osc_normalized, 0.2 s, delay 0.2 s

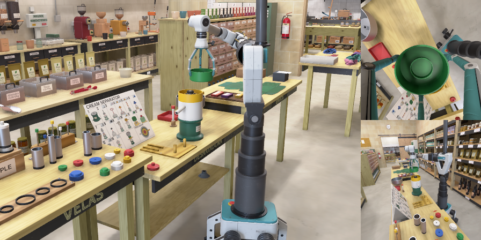R 297 -339 362, 0 -1 -100, -15 99 0, 132, tips 0 -71 200, 64 37 200, -62 36 200. Base. Camera 128 1944 773, 12 -95 -29, -99 -13 0

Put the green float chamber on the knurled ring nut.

[0.102, 0.192, -0.099, 0.000, 0.000, 0.000, -0.34, 0.000, 0.000, 0.000, 0.000, 0.000, 0.000, 0.000, 0.000, 0.000, 0.000, 0.000, 0.000]
